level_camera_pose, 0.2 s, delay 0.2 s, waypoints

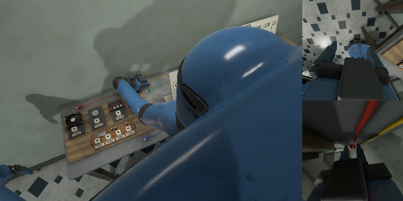R -30 780 638, 68 57 47, -57 0 82, 25. L -566 707 44, 0 100 0, 66 0 75, 94. Base. Head -49 58. Camera 798, 0 84 54, 100 0 0
R493695410568557547443500582025 L359677261500600500566500575094 B500500500 E500500

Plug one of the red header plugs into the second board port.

R493696410568557546443500582000
